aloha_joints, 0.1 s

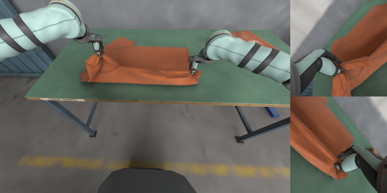R joints 83 61 -65 92 89 -84 78, 622 -207 80, -14 1 -99, 99 0 -14, 0, tips 13 38 102, 17 48 105, 1 45 104. L joints 92 70 -65 99 92 -85 79, 622 228 173, 0 0 -100, -100 0 0, 0, tips 12 -37 103, 18 -45 105, 1 -45 104. Torso joints 169. Base. Head 3 42. Camera 191 4 473, 57 4 -82, 5 -100 -1
[1.602, 1.214, -1.140, 1.725, 1.609, -1.475, 1.375, 0.00, 0.012, -0.037, 0.103, 0.018, -0.045, 0.105, 0.001, -0.045, 0.104, 1.453, 1.057, -1.133, 1.613, 1.554, -1.466, 1.362, 0.00, 0.013, 0.038, 0.102, 0.017, 0.048, 0.105, 0.001, 0.045, 0.104, 0.169, 0.000, 0.000, 0.000, 0.050, 0.734]

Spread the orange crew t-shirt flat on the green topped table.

[1.599, 1.214, -1.138, 1.721, 1.610, -1.469, 1.360, 0.00, 0.019, -0.070, 0.080, 0.016, -0.020, 0.090, 0.004, -0.035, 0.098, 1.455, 1.055, -1.133, 1.608, 1.561, -1.470, 1.359, 0.00, 0.018, 0.070, 0.080, 0.016, 0.022, 0.090, 0.005, 0.035, 0.098, 0.169, 0.000, 0.000, 0.000, 0.049, 0.734]
